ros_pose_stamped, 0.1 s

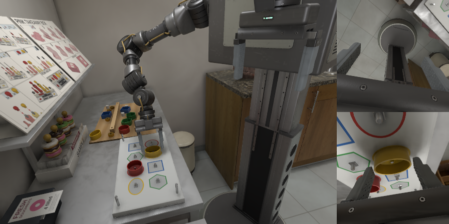R 393 -241 56, 20 41 -89, -90 43 0, 70. L 322 138 396, 0 0 -100, 0 -100 0, 110. Base. Camera 681 302 506, -52 -73 -44, -79 61 -8
right_pose: {position: {x: 0.3926, y: -0.2412, z: 0.0558}, orientation: {x: -0.518, y: 0.823, z: 0.123, w: 0.198}}
right_gripper: {position: 0.0702}
left_pose: {position: {x: 0.3215, y: 0.1378, z: 0.3958}, orientation: {x: -1.000, y: 0.000, z: 0.000, w: 0.001}}
left_gripper: {position: 0.1100}
base: {forward: 0.0000, left: 0.0000, turn_left: 0.000}

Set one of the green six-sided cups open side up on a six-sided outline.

right_pose: {position: {x: 0.3921, y: -0.2482, z: 0.0813}, orientation: {x: -0.516, y: 0.826, z: 0.121, w: 0.194}}
left_pose: {position: {x: 0.3214, y: 0.1377, z: 0.3959}, orientation: {x: -1.000, y: 0.000, z: 0.000, w: 0.000}}
base: {forward: -0.0001, left: 0.0000, turn_left: -0.001}
